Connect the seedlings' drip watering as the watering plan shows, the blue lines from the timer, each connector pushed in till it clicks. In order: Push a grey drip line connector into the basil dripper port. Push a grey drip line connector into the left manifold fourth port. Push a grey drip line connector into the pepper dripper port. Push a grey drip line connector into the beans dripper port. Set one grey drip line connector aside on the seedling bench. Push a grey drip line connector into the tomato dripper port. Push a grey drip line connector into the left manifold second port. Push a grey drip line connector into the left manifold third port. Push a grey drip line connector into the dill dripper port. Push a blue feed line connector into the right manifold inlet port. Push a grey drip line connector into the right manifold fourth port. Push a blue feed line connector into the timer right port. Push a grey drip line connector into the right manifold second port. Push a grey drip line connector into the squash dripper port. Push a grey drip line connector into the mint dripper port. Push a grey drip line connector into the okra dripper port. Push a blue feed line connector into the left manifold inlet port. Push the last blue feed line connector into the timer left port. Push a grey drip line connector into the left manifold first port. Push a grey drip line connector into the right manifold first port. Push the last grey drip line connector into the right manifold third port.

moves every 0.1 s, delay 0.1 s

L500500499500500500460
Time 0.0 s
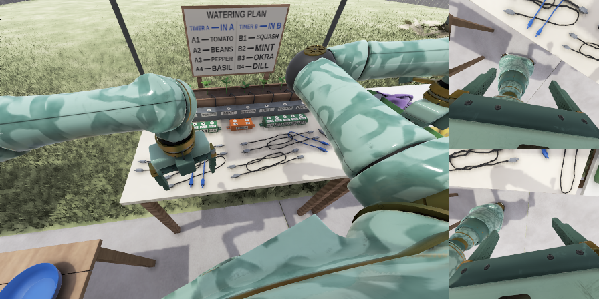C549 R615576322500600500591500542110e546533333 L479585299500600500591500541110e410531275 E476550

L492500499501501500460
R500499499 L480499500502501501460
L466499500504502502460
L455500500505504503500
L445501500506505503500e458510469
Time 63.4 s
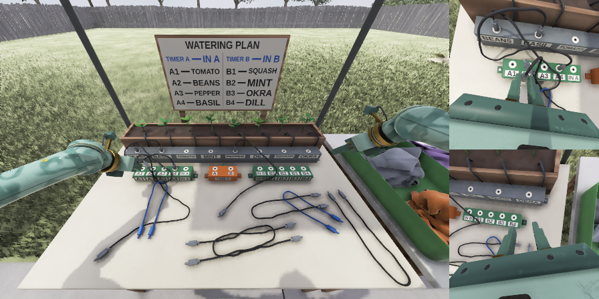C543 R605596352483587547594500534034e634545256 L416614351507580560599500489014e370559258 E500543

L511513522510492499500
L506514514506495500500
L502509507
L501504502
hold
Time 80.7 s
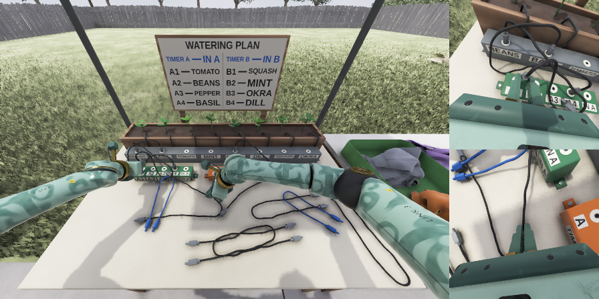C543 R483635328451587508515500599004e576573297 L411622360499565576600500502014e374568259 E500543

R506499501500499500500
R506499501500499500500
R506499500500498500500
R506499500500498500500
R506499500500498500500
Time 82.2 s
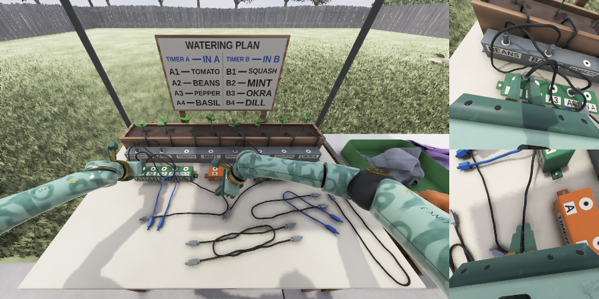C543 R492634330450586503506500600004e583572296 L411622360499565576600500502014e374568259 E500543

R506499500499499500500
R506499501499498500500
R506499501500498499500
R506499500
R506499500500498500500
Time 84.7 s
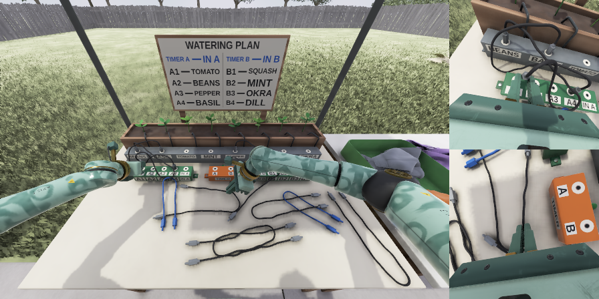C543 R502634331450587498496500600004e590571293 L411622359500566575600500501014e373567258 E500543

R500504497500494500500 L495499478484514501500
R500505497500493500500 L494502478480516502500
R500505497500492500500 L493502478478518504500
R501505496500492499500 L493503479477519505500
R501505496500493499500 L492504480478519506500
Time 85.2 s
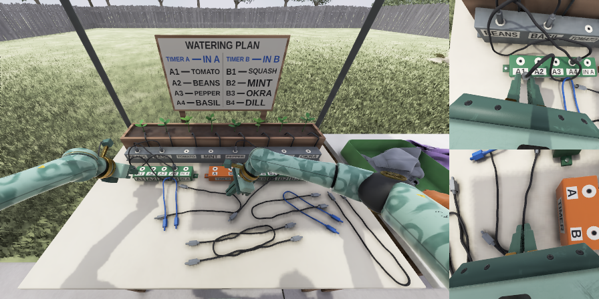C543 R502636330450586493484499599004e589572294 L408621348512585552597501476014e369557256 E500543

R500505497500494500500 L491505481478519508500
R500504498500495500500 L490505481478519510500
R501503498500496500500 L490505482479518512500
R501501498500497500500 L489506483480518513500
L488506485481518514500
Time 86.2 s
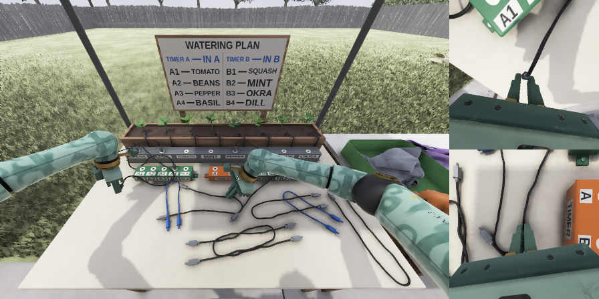C543 R502639328452587487473500596004e586574294 L396628330479596483562500421014e380557275 E500543

L488510491488515521500
L489510493490513519500
L491511495492510516500
L493511496494507514500
L496510497496504510500
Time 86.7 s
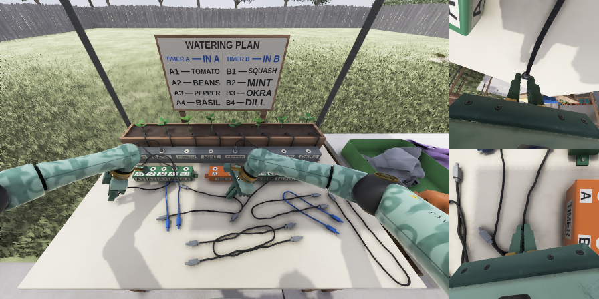C543 R502639328452587487473500596004e586574294 L390634326444579474541499409014e388561282 E500543

L498508498497502507500
L500505499
hold
hold
hold
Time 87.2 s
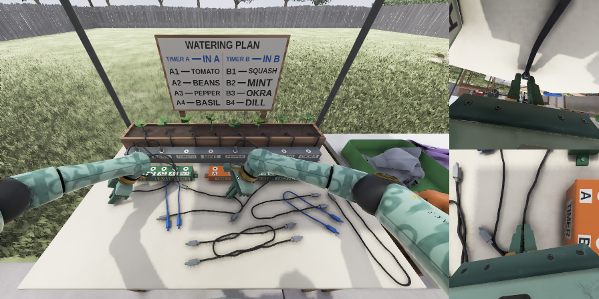C543 R502639328452587487473500596004e586574294 L389638325435571473538500407014e392565284 E500543

hold
hold
R500499499500500500530 L500500499500500501513
hold
hold
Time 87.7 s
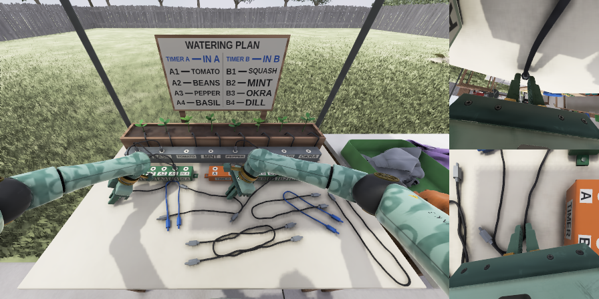C543 R502639328452587487473500596024e587574294 L389638325435571473538500407028e392565284 E500543

L500499500
R500496500
R501488500500500499500 L500499500500501500500
R504477500500501497500e505482507
R509468501501503494500e509473508
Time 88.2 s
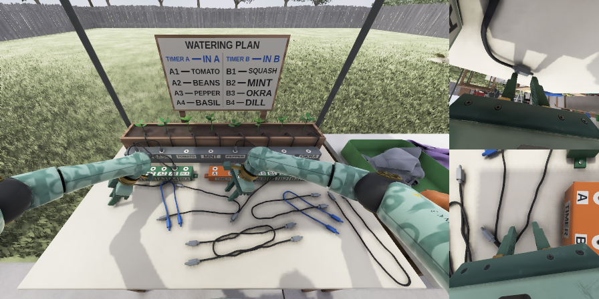C543 R503635328453587487473500596034e587572294 L389638326434571474537500407027e392565284 E500543

R520463504502508491500e517468505
R537460507502515490500e527464500
R550463509501520491500
R557468511500523493500
R560473512499525496500
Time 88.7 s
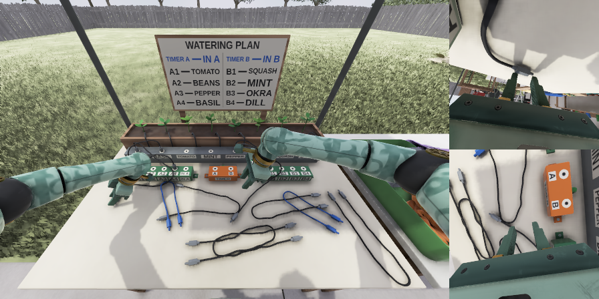C543 R520617332465594499496499600034e598556295 L389638326434571474537500407027e392565284 E500543

R561476512499526499500
R562478512499526500500
R561480511500526501500
R562481512501527503500
R562483512502526503500
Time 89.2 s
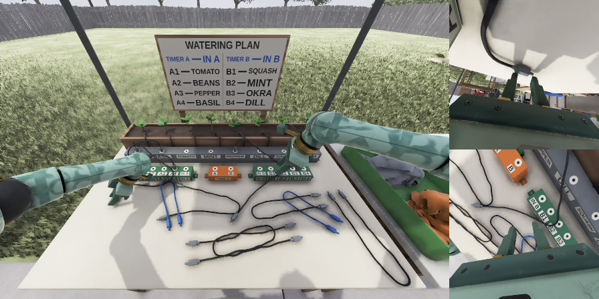C543 R551606339469594514542500591034e618547281 L389638326434571474537500407027e392565284 E500543

R564484513503526503500
R563484513503526504500
R562486513504526504500
R559487513505525504500
R555490512505523503500e511495477
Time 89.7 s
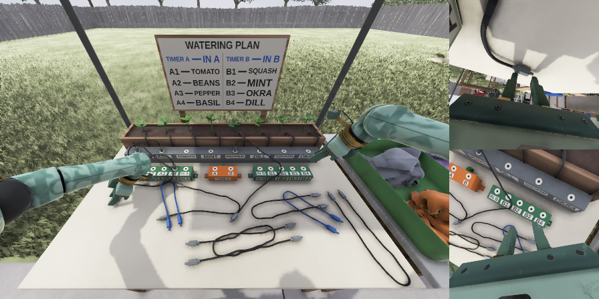C543 R584598346474591533579500561034e630544264 L389638326434571474537500407027e392565284 E500543

R546492510505519502500e508495482
R536495509505515502500e505497488
R526499507504511501500
R517501505502507501500
R508501502501504500500
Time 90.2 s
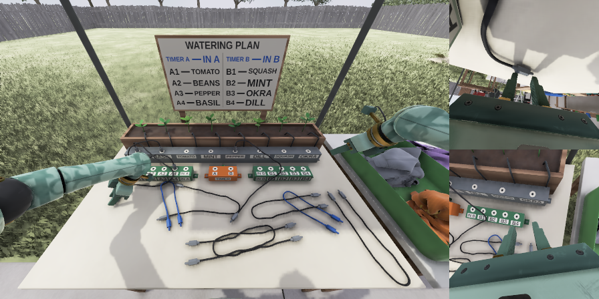C543 R604596351482587546593500536034e634542256 L389638326434571474537500407027e392565285 E500543

hold
hold
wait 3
R499499499
hold
hold
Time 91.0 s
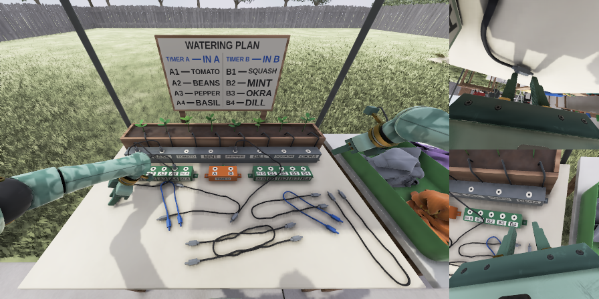C543 R605596352483587547594500534034e634542255 L389638326434571474537500407027e392565284 E500543

hold
L500500500500500500506
hold
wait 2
L500495499
L500488499501500499500
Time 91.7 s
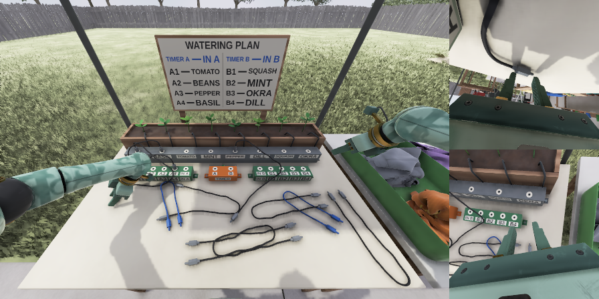C543 R605596352483587547594500534034e634542255 L389638326434571474537500407033e392565285 E500543

L502479500502501498500
L506470502502501497500
L516465505502504494500
L532464509502508491500
L546470513502512491500
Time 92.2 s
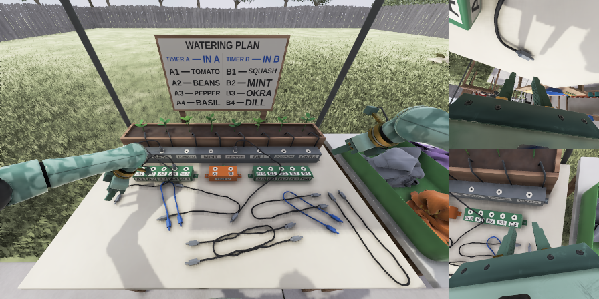C543 R605596352483587547594500534034e634542255 L392626327437575478534501406033e388558283 E500543

L553479515502514493500
R500500500 L558487517501515495500
L559493517500515497500
L559498517500516499500
L558504516500516500500
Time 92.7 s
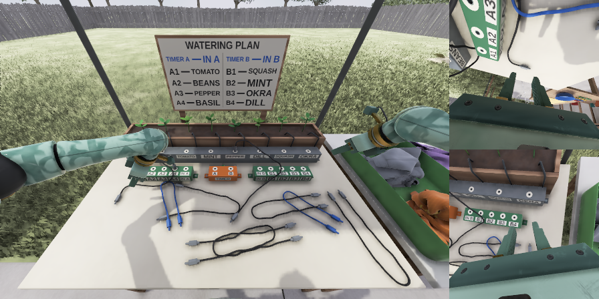C543 R605596352483587547594500534034e634542255 L419616335443582495510501400033e397553292 E500543

L556509516500515503500
L552514515500514505500
L544518513501512507500
L532522510502510508500
L520522506502507508500e531523500
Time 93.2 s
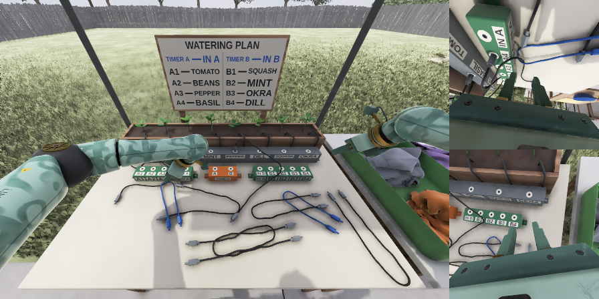C543 R605596352483587547594500534034e634542255 L447621342438578510484500401033e420558301 E500543

L509519503502504507500
L503514501502501505500
L500507500
hold
hold
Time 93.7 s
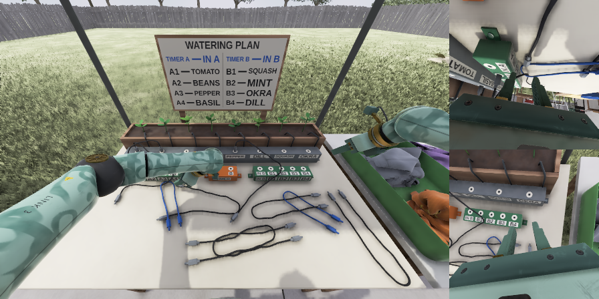C543 R605596352483587547594500534034e634542255 L453630344431571515478500402033e431566301 E500543

hold
hold
L501508499500500500490
L501516498
L501519498
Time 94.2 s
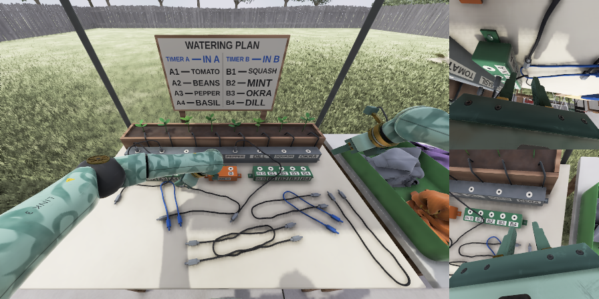C543 R605596352483587547594500534034e634542255 L453632344431571515478500402023e432567301 E500543

L501517499
L501513499
L500509499
L499505500
hold
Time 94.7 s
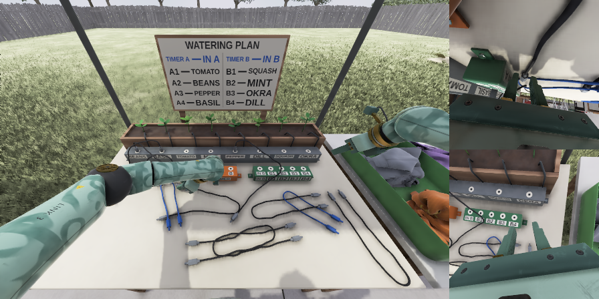C543 R605596352483587547594500534034e634542255 L453639344431571515478500402023e434572299 E500543

hold
hold
L500501499500500500476
L500503499
hold
L500500500500500499500
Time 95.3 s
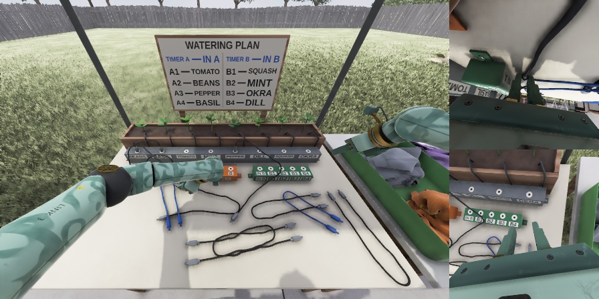C543 R605596352483587547594500534034e634542256 L453640344431571516478500402013e435573299 E500543

L501491500499499495500
L502480500498496490500
L502471502497491485500
L502469504497487482500
L503469507498483480500
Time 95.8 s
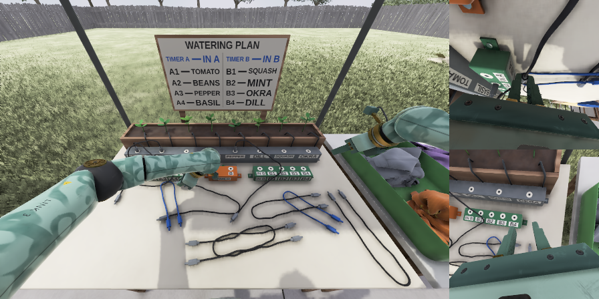C543 R605596352483587547594500534034e634542255 L454633344440579510484501401013e429568300 E500543

L503472508500480478500
L503474510501478478500
L503477511503477479500
L504479512505477480500
L504481514506477480500
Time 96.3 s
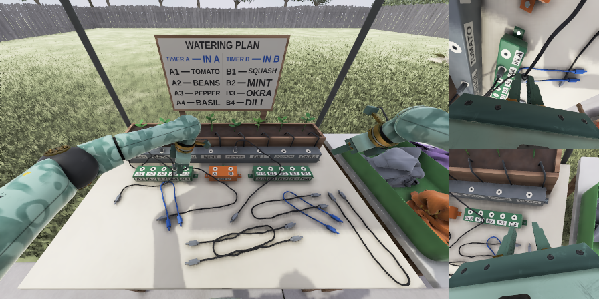C543 R605596352483587547594500534034e634542255 L456619349473596495520500402013e419559301 E500543

L503483515508477481500
L502484516509477482500
L502485516511477483500
L502487517512477485500
L502489518513476486500
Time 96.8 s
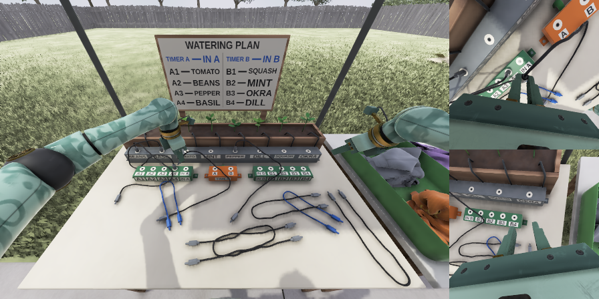C543 R605596352483587547594500534034e634542255 L457610357507600505558500419013e408558297 E500543

L501489519515476487500
L499491520516476488500
L498492520516476489500
L498495521517476491500
L498497521518476493500
